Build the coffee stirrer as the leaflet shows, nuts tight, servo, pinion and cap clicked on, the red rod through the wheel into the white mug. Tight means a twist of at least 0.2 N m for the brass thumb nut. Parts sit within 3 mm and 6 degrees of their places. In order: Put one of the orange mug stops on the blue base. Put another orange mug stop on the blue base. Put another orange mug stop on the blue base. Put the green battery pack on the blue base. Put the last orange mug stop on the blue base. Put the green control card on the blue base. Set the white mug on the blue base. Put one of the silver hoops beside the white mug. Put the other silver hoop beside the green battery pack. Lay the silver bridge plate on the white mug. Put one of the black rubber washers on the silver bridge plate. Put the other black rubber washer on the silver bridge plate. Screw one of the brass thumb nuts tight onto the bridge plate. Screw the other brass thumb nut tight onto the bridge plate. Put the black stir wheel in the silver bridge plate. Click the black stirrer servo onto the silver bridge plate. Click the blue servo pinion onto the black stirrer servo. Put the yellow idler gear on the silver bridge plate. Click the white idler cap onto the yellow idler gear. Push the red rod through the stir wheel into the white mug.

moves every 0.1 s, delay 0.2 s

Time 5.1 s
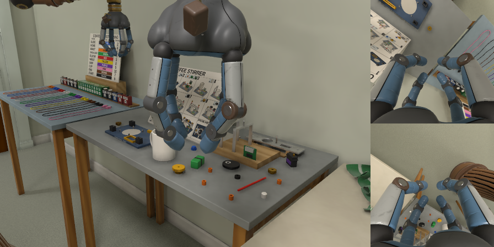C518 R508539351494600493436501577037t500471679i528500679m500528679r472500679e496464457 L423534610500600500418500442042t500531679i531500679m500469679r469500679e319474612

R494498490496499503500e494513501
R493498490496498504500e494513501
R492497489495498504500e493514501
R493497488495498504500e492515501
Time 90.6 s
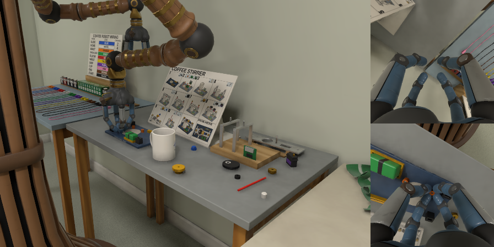C518 R433608558500600500457500590013t500484679i516500679m500516679r483500678e511515494 L440550647500600500425500434042t500531679i531500679m500469679r469500679e337488638

R503462496t500485501i517500501m500516501r484500501
R509455494500501500500t500490500r489500501
R522461487500502500500e523481487
R534472480500503500500e528480474
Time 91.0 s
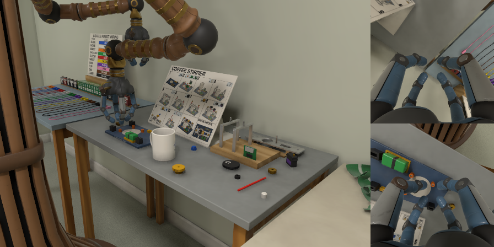C518 R434595558499600500457500590043t500468679i531500679m500531679r469500678e514512494 L440550647500600500425500434042t500531679i531500679m500469679r469500679e337488638

R543482474499504500500e528481463
R546490472499505500500e526482457
R546495472499505499500e523483455
R546496473500505499500e520481455
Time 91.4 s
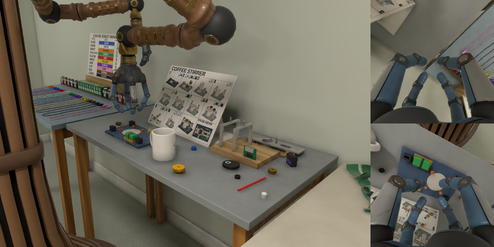C518 R449584549499600500462499592050t500465679i535500679m500535679r465500679e526503482 L440550647500600500425500434042t500531679i531500679m500469679r469500679e337489638

R546495473500505500500
R546495473499505500500
R546496473499505500500
R546496473499505500500
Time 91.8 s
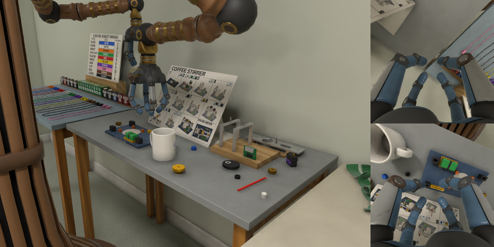C518 R470582537499600501469499595050t500465679i535500679m500535679r465500679e535495461 L440550647500600500425500434042t500531679i531500679m500469679r469500679e337488638

R546496472499505499500
R546496473500505499500e505476459
R545496473500505500500
R545495473500504500500
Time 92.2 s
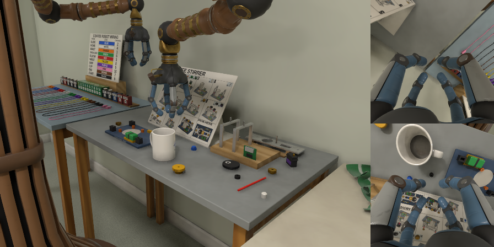C518 R491580526500600500476500597050t500465679i535500679m500535679r465500679e540486440 L440550647500600500425500434042t500531679i531500679m500469679r469500679e337489638

R546495473500505500500
R546495474500505499500
R545496474500505499500e496480472
R545496473500505500500
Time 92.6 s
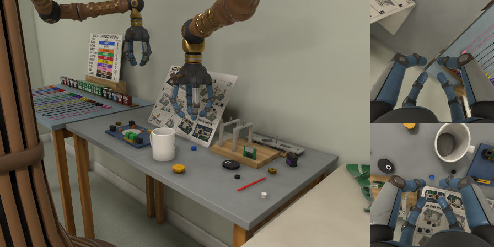C518 R512579514500600500484499599050t500465679i535500679m500535679r465500679e539476421 L441549647500600500425500434042t500531679i531500679m500469679r469500679e337489638

R546495473500505500500
R545495473500505499500
R545496474500505499500
R545497474500505500500e496487486
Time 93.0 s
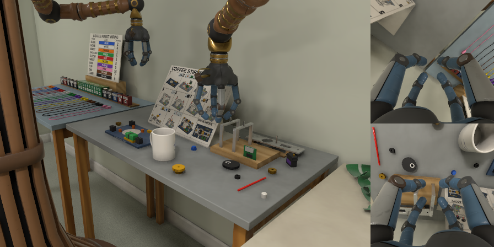C518 R533577503500600501491499600050t500465679i535500679m500535679r465500679e537467407 L441550647500600500425500434042t500531679i531500679m500469679r469500679e337488638

R545502474500504500500
R541511475499504499500
R529526482500503499500
R516538490500502499500
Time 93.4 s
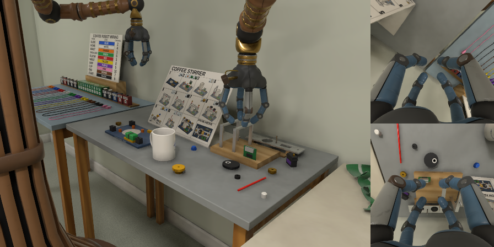C518 R554577492500600501498499600050t500465679i535500679m500535679r465500679e534462399 L441549647500600500425500434042t500531679i531500679m500469679r469500679e337489638

R505536496e500522511
R500527499e501515510
R498514500
hold
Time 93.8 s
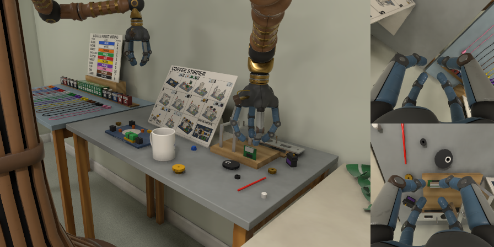C518 R561592488499600500501500600050t500465679i535500679m500535679r465500679e533470400 L441549647500600500425500434042t500531679i531500679m500469679r469500679e337488638

hold
hold
hold
hold
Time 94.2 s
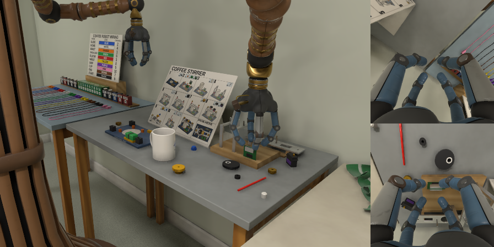C518 R560594488500600500501500600050t500465679i535500679m500535679r465500679e532472401 L441549647500600500425500434042t500531679i531500679m500469679r469500679e337488638

R498499501
R498499502
R498499501
hold
hold
